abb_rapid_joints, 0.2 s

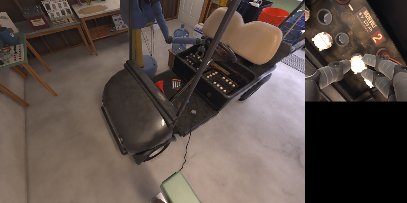R joints 18 16 39 75 7 -99 -11, 640 -771 549, 0 0 -100, 79 -62 0, 20, tips 0 -21 175, 15 22 177, -15 21 177. Torso joints 671. Base. Camera -934 -1978 1822, 29 51 -81, 87 -50 0
MoveAbsJ [17.7,16.4,39.1,74.6,6.8,-98.6,-10.5], vmax, fine, tool0;
g_MoveTo 20.2;
Set_thumb [0.0,-21.1,175.4];
Set_index [15.2,22.3,177.4];
Set_middle [-15.2,20.9,177.4];
Set_torso [671.3];
Set_base [0.0,0.0,0.0];

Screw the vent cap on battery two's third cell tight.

MoveAbsJ [17.6,16.3,39.1,74.5,6.8,-98.2,-10.5], vmax, fine, tool0;
g_MoveTo 5.5;
Set_thumb [0.0,1.9,164.6];
Set_index [15.2,2.4,170.2];
Set_middle [-15.2,1.3,170.3];
